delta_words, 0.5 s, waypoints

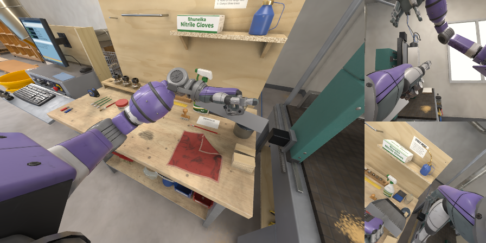R 241 -47 276, 0 100 -1, 43 1 90, 96, tips 15 -12 123, 21 106 124, 4 106 125, -13 107 122. L 149 222 230, 40 61 -68, -82 57 2, 0, tips 66 -95 79, 23 -47 57, 5 -38 61, -12 -39 64. Camera 1396, 0 67 74, 100 0 0

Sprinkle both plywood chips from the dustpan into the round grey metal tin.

R right 0 tipaway 1 L right 38 up 76 away 62 tipnear 17 ccw 1 tipleft 9t499500500i500497500m500497495r500496496
